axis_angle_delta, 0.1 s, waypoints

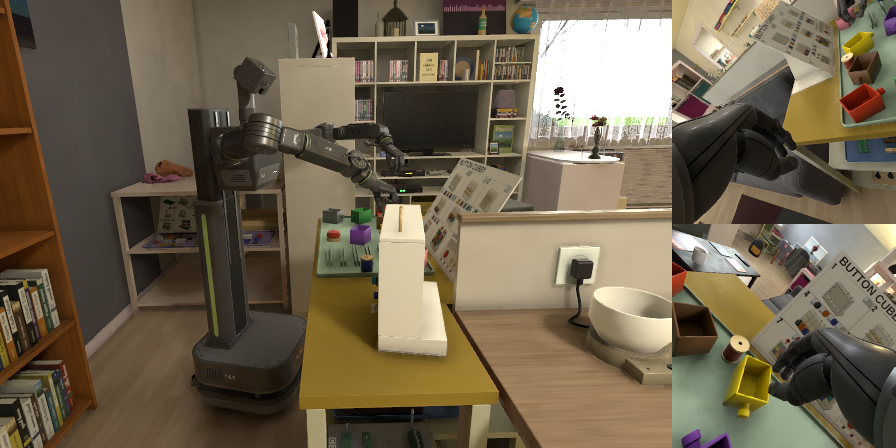R 602 -152 889, 12 11 -99, 89 42 16, 11, tips 13 28 105, 20 51 105, 5 51 106, -8 33 55, -18 33 50. L 582 279 952, 11 -9 -99, -76 64 -14, 6, tips 12 -31 104, 20 -48 105, 5 -49 105, -8 -34 55, -18 -33 50. Base. Camera 752 -1413 1200, -24 93 -27, 97 24 -2

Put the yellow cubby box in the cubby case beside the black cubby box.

right position: -0.6 -0.2 -3.2; rotation: 0.01 -0.29 0.96 16.3; gripper: 1.0; thumb: 0.0 0.0 0.0; index: 0.0 -0.1 0.0; middle: 0.0 -0.2 0.0; ring: 0.0 0.1 -0.1; little: 0.0 0.0 -0.1
left position: 0.0 0.0 0.0; rotation: 0.99 -0.02 0.17 0.1; gripper: 0.5; thumb: 0.0 0.0 0.0; index: 0.0 0.0 0.0; middle: 0.0 0.0 0.0; ring: 0.0 0.0 0.0; little: 0.0 0.0 0.0
base: 0.0 0.0 0.0
